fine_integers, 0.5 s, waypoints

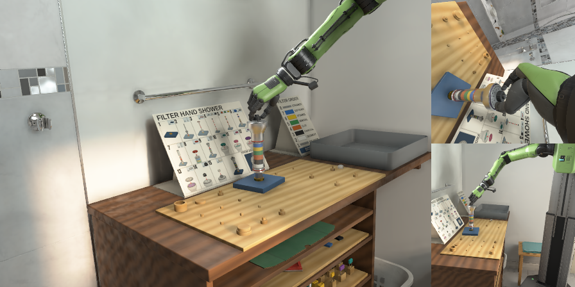R 395 -577 246, 18 -54 -82, 95 31 0, 20, tips 16 23 124, 15 72 126, 6 43 74, -10 40 66. Base. Camera 880 569 427, -28 -94 -21, -95 29 -6
39531,-57745,24619,15375,21105,-4777,2004,1555,2264,12400,1547,7192,12566,591,4344,7402,-991,4018,6607,0,0,0

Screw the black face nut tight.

39555,-57834,24627,15398,21093,-4808,981,1488,3034,12475,1483,6178,12580,586,4360,7430,-986,3999,6530,-1,-1,-2
